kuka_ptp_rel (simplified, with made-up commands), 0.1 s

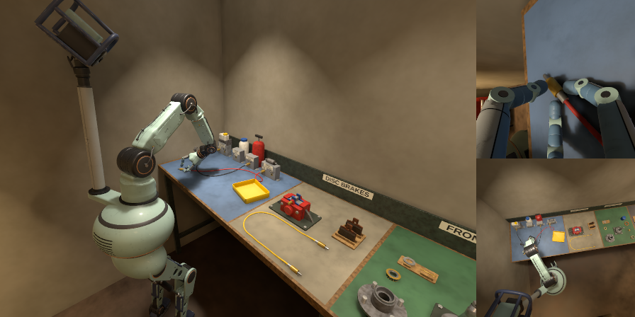R joints 6 44 102 52 64 27, 422 132 872, -23 72 -65, 19 -62 -76, 25, tips 0 -21 147, 17 10 146, -18 10 146. Torso joints 281. Base. Camera -609 -788 1534, 82 41 -41, 45 -89 0

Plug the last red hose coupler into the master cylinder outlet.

PTP_REL {A1 -0.11, A2 0.49, A3 -0.35, A4 0.10, A5 -0.14, A6 -0.05}
GRIP(25.3)
